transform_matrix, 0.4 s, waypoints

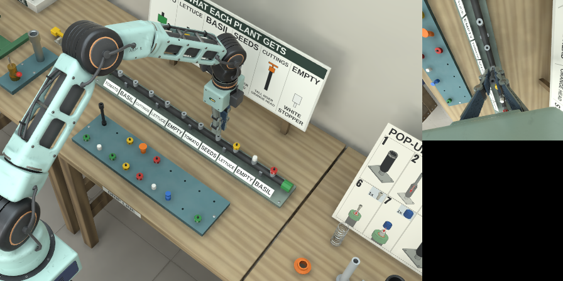R 623 -85 99, -1 0 -100, 100 1 -1, 12. Base. Camera -144 -575 1290, 49 33 -81, 62 -78 6
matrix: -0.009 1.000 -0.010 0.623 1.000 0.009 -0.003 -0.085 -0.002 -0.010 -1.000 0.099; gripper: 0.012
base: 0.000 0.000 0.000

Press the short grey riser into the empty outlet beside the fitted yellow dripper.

matrix: -0.009 1.000 -0.008 0.623 1.000 0.009 -0.002 -0.085 -0.002 -0.008 -1.000 0.070; gripper: 0.000
